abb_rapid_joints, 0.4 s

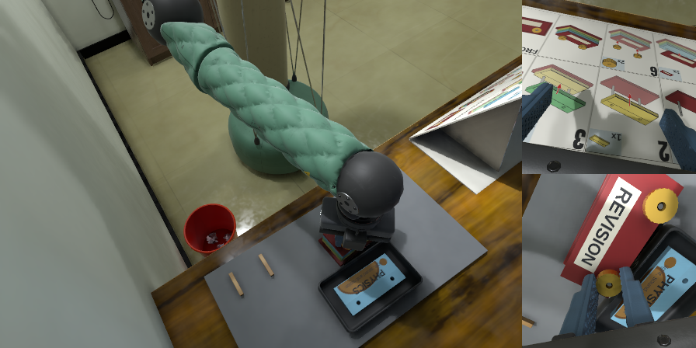R joints 33 21 -24 65 29 -90 53, 885 -344 67, 1 0 -100, 67 74 0, 23. L joints 47 35 -55 93 55 -97 45, 806 194 246, 0 0 -100, 0 100 0, 110. Torso joints 930. Base. Camera 1020 -542 654, -51 20 -84, 50 86 -10
T_ROB_R: MoveAbsJ [33.3,20.7,-23.6,64.6,29.2,-89.8,52.9], vmax, fine, tool0;
T_ROB_R: g_MoveTo 23.4;
T_ROB_L: MoveAbsJ [46.8,34.6,-55.1,93.0,55.5,-97.1,45.1], vmax, fine, tool0;
T_ROB_L: g_MoveTo 110.0;
Set_torso [929.9];
Set_base [0.0,0.0,0.0];

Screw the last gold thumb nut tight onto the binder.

T_ROB_R: MoveAbsJ [33.2,20.1,-22.9,63.8,28.4,-89.7,56.1], vmax, fine, tool0;
T_ROB_R: g_MoveTo 17.4;
T_ROB_L: MoveAbsJ [46.8,34.6,-55.1,92.9,55.5,-97.1,45.1], vmax, fine, tool0;
